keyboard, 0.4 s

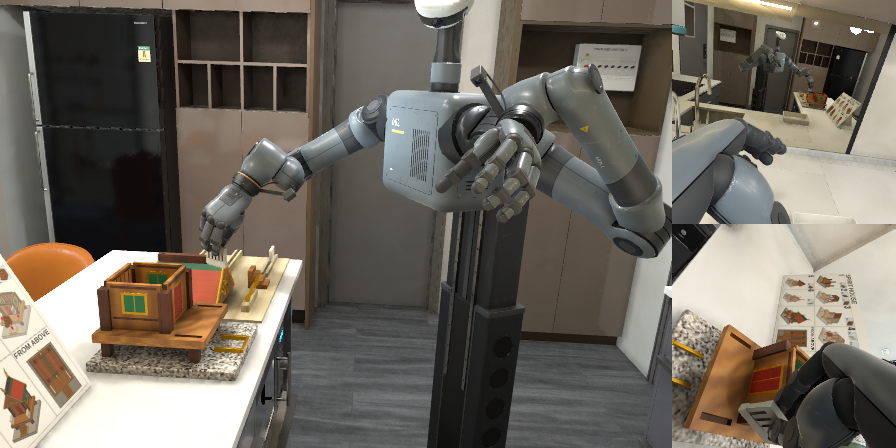R -248 365 1101, -33 92 22, -47 4 -88, 2, tips 16 36 123, 24 54 125, 6 54 125, -13 42 56. L 167 131 664, -71 66 -26, -23 13 96, 96, tips 17 13 122, 29 -106 123, 6 -107 125, -18 -107 121. Base. Camera 1493, 1 27 96, 100 -3 0

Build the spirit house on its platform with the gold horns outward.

R> a14 r19 s87 q15 x2
